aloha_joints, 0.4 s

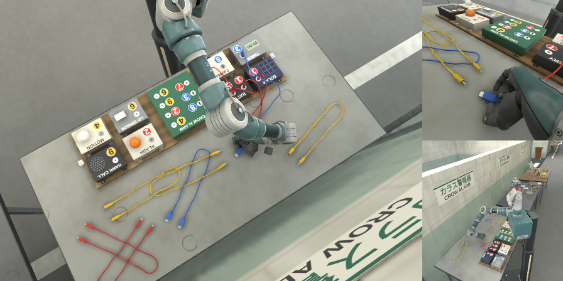R joints 78 40 -125 71 -78 92 51, 406 -358 5, -10 -49 -86, -98 21 0, 16, tips 17 25 107, 17 68 108, 6 44 74, -10 40 66, -22 39 60. Torso joints 791. Base. Camera 389 -635 1187, -9 22 -97, 91 40 0
[1.353, 0.704, -2.188, 1.239, -1.357, 1.599, 0.898, 0.17, 0.017, 0.025, 0.107, 0.017, 0.068, 0.108, 0.006, 0.044, 0.074, -0.010, 0.040, 0.066, -0.022, 0.039, 0.060, 0.791, 0.000, 0.000, 0.000]

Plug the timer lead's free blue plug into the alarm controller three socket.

[1.346, 0.712, -2.191, 1.255, -1.360, 1.590, 0.921, 0.17, 0.017, 0.025, 0.107, 0.017, 0.068, 0.108, 0.006, 0.044, 0.074, -0.010, 0.040, 0.065, -0.021, 0.039, 0.059, 0.791, 0.000, 0.000, 0.000]
